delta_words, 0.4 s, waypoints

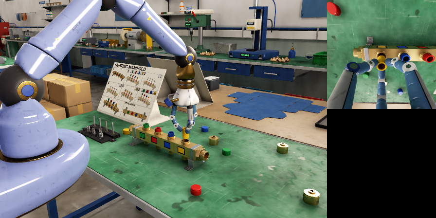R 69 378 971, 0 100 0, -28 0 96, 18, tips 0 -17 146, 16 8 146, -14 8 146. Base. Camera 506, -1 30 95, 100 3 0

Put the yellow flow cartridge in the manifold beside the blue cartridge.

R left 2 down 9 near 2 close 15t500513494i485491492m515490491 B500500500
